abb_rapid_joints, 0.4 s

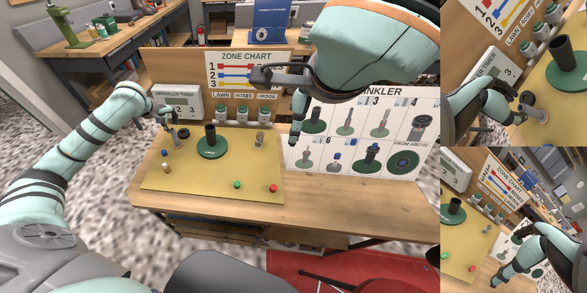R joints 130 51 -81 120 -124 103 -113, 405 -15 322, 0 0 -100, 100 0 0, 81, tips 13 -10 103, 18 89 104, 3 90 105. L joints 24 64 -2 114 82 -96 58, 499 374 124, 0 0 -100, -100 0 0, 34, tips 13 -16 105, 18 -63 105, 4 -62 105. Torso joints 229. Camera 145 30 528, 59 25 -76, 34 -94 -5
T_ROB_R: MoveAbsJ [129.7,50.6,-81.1,120.4,-123.6,102.9,-113.3], vmax, fine, tool0;
T_ROB_R: g_MoveTo 80.6;
T_ROB_R: Set_thumb [12.6,-10.3,103.3];
T_ROB_R: Set_index [17.8,89.0,104.3];
T_ROB_R: Set_middle [3.4,89.6,105.3];
T_ROB_L: MoveAbsJ [24.1,63.9,-2.0,113.7,82.1,-95.6,58.0], vmax, fine, tool0;
T_ROB_L: g_MoveTo 33.6;
T_ROB_L: Set_thumb [12.6,-16.3,104.5];
T_ROB_L: Set_index [17.7,-62.7,105.0];
T_ROB_L: Set_middle [3.6,-62.3,105.1];
Set_torso [228.6];

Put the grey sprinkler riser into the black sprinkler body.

T_ROB_L: MoveAbsJ [22.3,62.0,-2.7,113.3,78.6,-93.1,56.2], vmax, fine, tool0;
T_ROB_L: g_MoveTo 19.2;
T_ROB_L: Set_thumb [12.7,-23.8,104.6];
T_ROB_L: Set_index [17.7,-55.6,105.1];
T_ROB_L: Set_middle [3.6,-53.6,105.1];
